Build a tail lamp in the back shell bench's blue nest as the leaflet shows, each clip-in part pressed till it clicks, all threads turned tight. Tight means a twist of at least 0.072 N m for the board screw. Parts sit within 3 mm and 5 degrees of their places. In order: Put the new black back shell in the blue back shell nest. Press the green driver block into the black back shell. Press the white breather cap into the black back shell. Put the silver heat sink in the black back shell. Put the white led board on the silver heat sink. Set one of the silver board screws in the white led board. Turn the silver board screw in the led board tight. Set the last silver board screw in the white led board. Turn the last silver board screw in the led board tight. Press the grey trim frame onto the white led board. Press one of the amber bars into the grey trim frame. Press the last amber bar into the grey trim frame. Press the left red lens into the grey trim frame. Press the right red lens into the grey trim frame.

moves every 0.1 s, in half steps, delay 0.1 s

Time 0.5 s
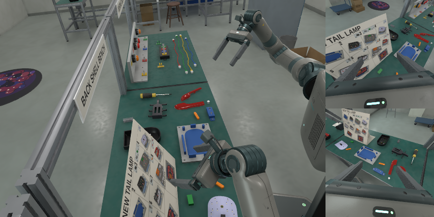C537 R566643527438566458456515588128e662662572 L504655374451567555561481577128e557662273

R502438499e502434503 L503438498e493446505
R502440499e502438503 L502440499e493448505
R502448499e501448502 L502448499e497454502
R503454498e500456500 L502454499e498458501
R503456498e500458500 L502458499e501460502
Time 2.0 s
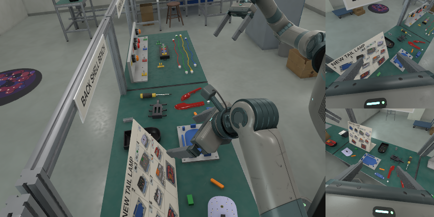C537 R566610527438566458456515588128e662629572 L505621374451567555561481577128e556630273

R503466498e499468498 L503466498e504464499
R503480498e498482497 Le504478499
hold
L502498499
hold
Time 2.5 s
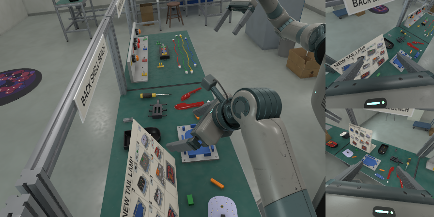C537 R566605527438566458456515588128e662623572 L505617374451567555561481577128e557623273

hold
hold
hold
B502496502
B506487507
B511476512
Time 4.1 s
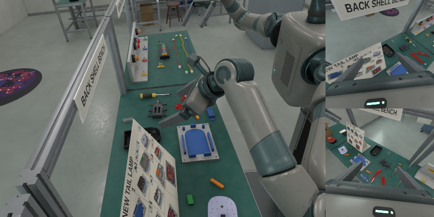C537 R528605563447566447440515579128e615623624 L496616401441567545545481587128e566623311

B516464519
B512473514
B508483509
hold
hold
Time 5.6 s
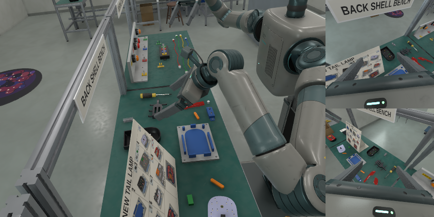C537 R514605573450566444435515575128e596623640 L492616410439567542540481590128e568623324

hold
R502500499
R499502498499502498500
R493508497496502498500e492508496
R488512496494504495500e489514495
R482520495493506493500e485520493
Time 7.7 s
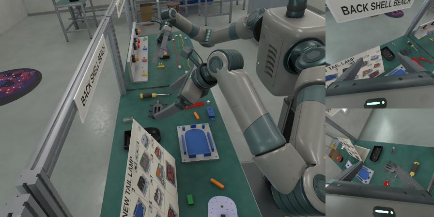C537 R480643542470569434470559575128e563646620 L492616410439567541540481590128e568623324

R459566372507504478500e411508426
R464564369511504480500e410498421
R471562369513502484500e412490420
R477558370517502486500e415484418
R480556375519502489500e419478415
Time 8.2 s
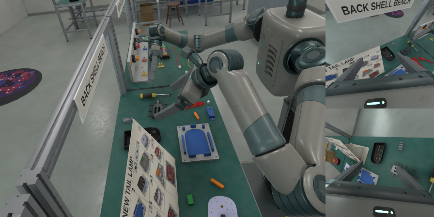C537 R470659513480577440482558580128e543647604 L492616410439567541540481590128e568623324

R483552382521504492500e420470414
R488550389524504496500e426464415
R489548400527504500500e431460416
R490542409527504503500e437456417
R489538422526504506500e444454420
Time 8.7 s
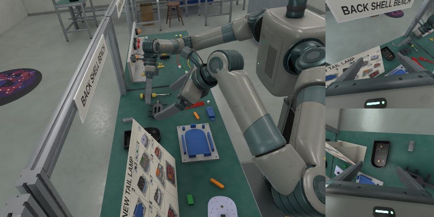C537 R466671488483588456487543590128e526640585 L492616409439567541540481590128e568623324

R489534432526504509500e450452422
R487530443525504512500e457450428
R487526453526504513500e462454429
R484520463525504514500e468454437
R482516471523502516500e472454439
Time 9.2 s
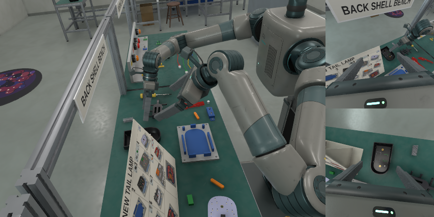C537 R463679473476594475487522597128e515629568 L492616409439567542540481590128e568623324

R481510477520502515500e478458447
R483508483518502515500e481460452
R484504487515504514500e485466457
R484502491512504514500e489470466
R487500492511502512500e491474470
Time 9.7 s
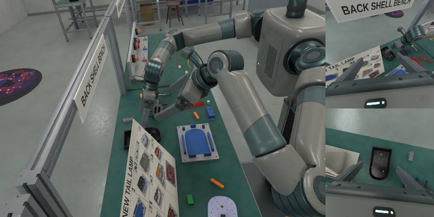C537 R458681468465593490488506599128e509620557 L492616409439567542540481590128e568623324

R489500495509500509500e494480477
R493498497505500507500e494486477
R496498501503500505500
hold
hold
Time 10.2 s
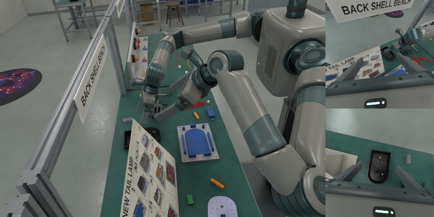C537 R456682467460591495489500599128e508615552 L492616409439567542540481590128e568623324

hold
hold
hold
R504496502
R505496504
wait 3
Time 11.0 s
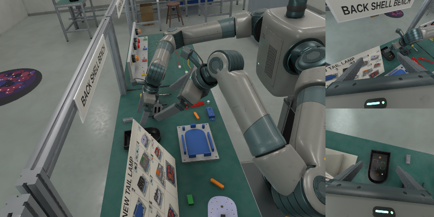C537 R456681467459591495488500599128e508615552 L492616409439567542540481590128e568623324

R502546503499502498500
R502588503
R505592504
R501558502
R503524500
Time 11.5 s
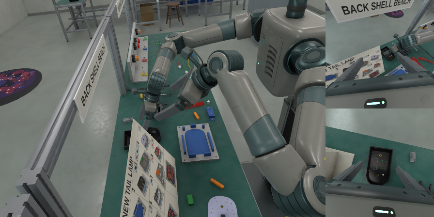C537 R456694468460592496489500599128e509622551 L492616409439567542540481590128e568623324

hold
hold
R502498503
hold
hold
hold
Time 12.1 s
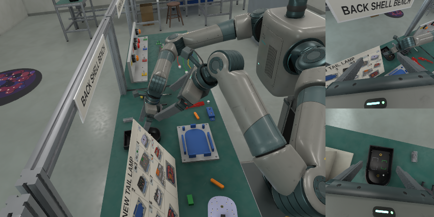C537 R456696467460592495489500599128e509624551 L492616409439567542540481590128e568623324

R496518501
R488538501501500502500
R488548501
R491542501
R497536502
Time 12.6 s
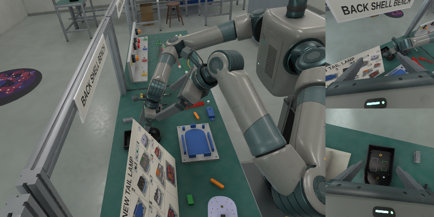C537 R454703467460591496489500599128e510627550 L492616409439567542540481590128e568623324

R500530503
R501518502
hold
hold
R502498503500500500494
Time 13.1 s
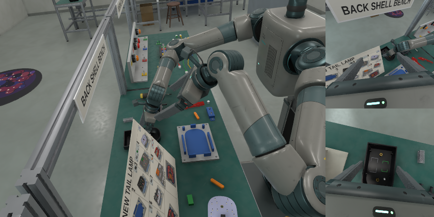C537 R454708467460591496489500599128e511631549 L492616409439567542540481590128e568623324

hold
R502498503500500500494
hold
R503498500500500500494
hold
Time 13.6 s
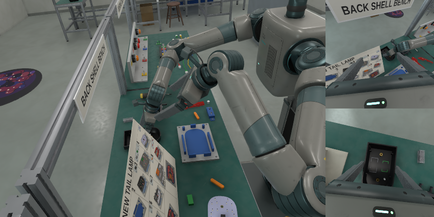C537 R454708467460591496489500599118e511631549 L492616409439567542540481590128e568623324

hold
hold
R513466501500492500500
R528438498500482500500
R553428492500464500500e494456541
R581444487500450500500e498462546
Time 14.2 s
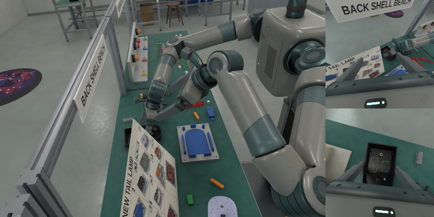C537 R456702467460591493482499598117e510628551 L492616409439567542540481590128e568623324

R601458483500438500500e502470552
R608466483499434498500e504476548
R609472482499432498500e506480547
R611478484499432498500e506482540
R612484482499432498500
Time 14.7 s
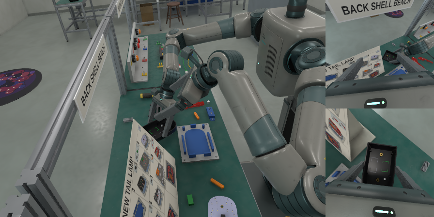C537 R478693462467591475439499579117e511621562 L492616409439567542540481590128e568623324

R613490484500432497500
R613494484502432499500
R615498486500432500500e501490509
R615504486499432498500e501494504
R616510487499432498500e499496498
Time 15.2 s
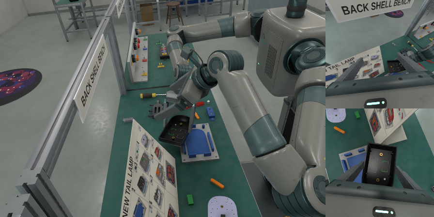C537 R503692458484591463407499537117e512618567 L492616409439567542540481590128e568623324

R610516489500436497500e498502490
R598524490500444500500e497508485
R564526494500462500500
R533528499
R511518502
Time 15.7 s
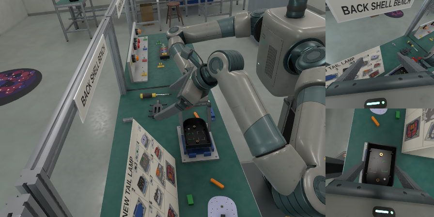C537 R523697455501592460400499496117e511619565 L492616409439567542540481590128e568623324

hold
hold
hold
R501498502
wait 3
R501500502499500498500
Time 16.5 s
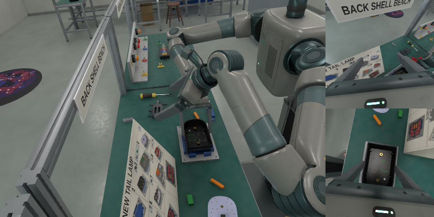C537 R524699455501592460400500495117e511621565 L492616409439567542540481590128e568623324

R500500500
hold
R500500500
R501508502
R502516503
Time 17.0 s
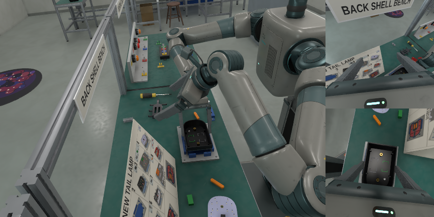C537 R523699455502591459400500495117e512621565 L492616409439567542540481590128e568623324

R502522503
R501522502498502501500
R501522502
R501520502
R504514502500500500500
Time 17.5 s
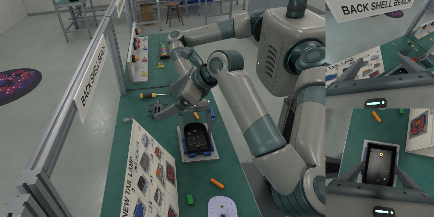C537 R523705455502591459400500496117e512625565 L492616409439567542540481590128e568623324

hold
hold
hold
R501502502500500500511
hold
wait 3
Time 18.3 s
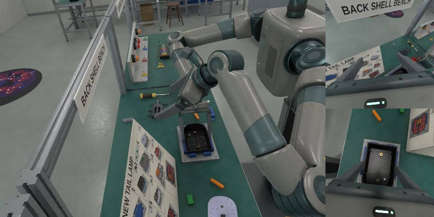C537 R523706455501591459400500496122e513626565 L492616409439567542540481590128e568623324

hold
hold
hold
R501466494
R498436480497500500500e487458485
R490426441493498500500e481460459
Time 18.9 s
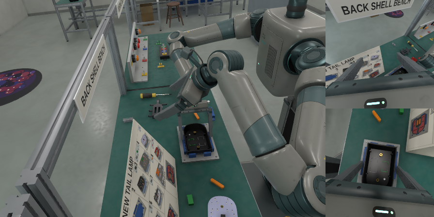C537 R523703455502591459400500496128e513626565 L492616409439567542540481590128e568623324

R484444404487498499481e482482432
R480462377484498499500e484500414
R476474368482498498480
R475482364483498500500
R475490364483498500481
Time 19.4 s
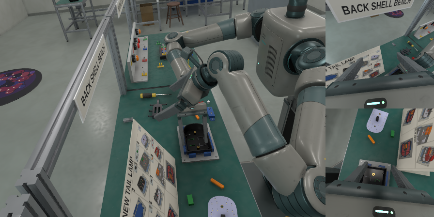C537 R518693431503587450400501494091e509621550 L492616409439567542540481590128e568623324

R475498364481498501500
R475506364480500499482e512536402
R476516365480500499500
R475522366480500499481
R477528370481498501500
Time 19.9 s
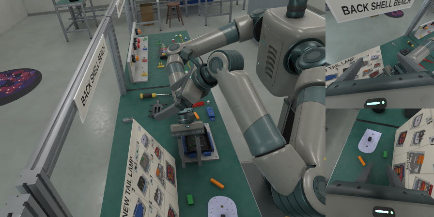C537 R512694400505579439400501493039e510628528 L492616409439567542540481590128e568623324

R477528380483498500500
R485526415488500501500
R492524457
hold
R498506501
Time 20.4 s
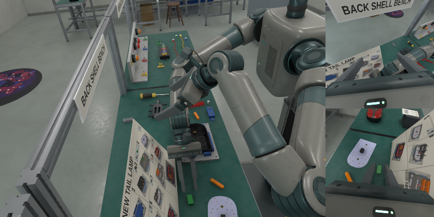C537 R508700379506574433400501492035e516637509 L492616409439567542540481590128e568623324

R500500503498500501500
hold
hold
hold
hold
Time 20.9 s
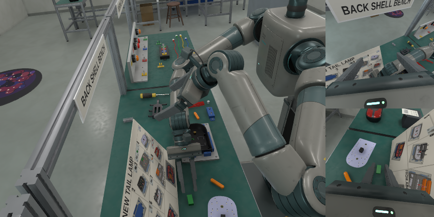C537 R508701379506573432400500492035e516638509 L492616409439567542540481590128e568623324

hold
R503516493
R504532485
R506542484
R506540488
R502536496
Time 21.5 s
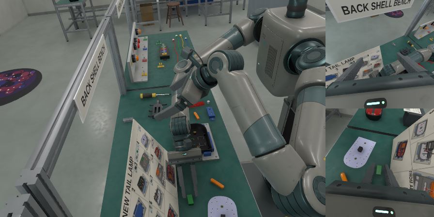C537 R508707377506573432400501492035e518641506 L492616409439567542540481590128e568623324

R503530500
R502518503
R504506502498498501500
hold
R501498502500500500465
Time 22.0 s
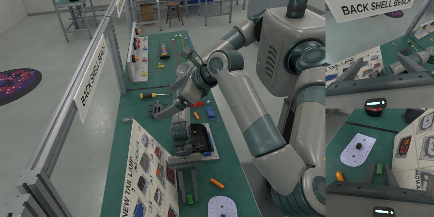C537 R508712376506573432400500491035e520644504 L492616409439567542540481590128e568623324

hold
hold
hold
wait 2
R505464514
R506436530
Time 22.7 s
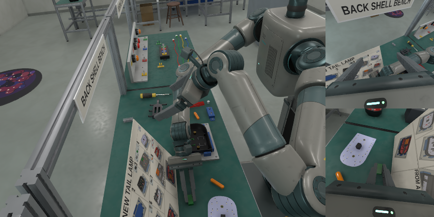C537 R508712376506573432400500491019e521644504 L492616409439567542540481590128e568623324

R509424565
R513436598500502500500
R516448623
R519456631e472474627
R520462633500500500500e480476629
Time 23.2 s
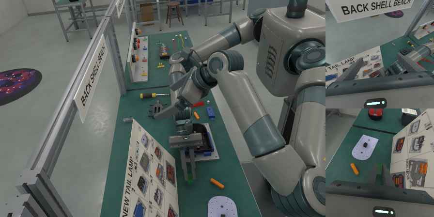C537 R510698394504573432400499493019e513637522 L492616409439567542540481590128e568623324

R520470633e490478629
R519478635502502499500e500486629
R518488637e510490632
R519496638500502497500e519494631
R519504638e527494633
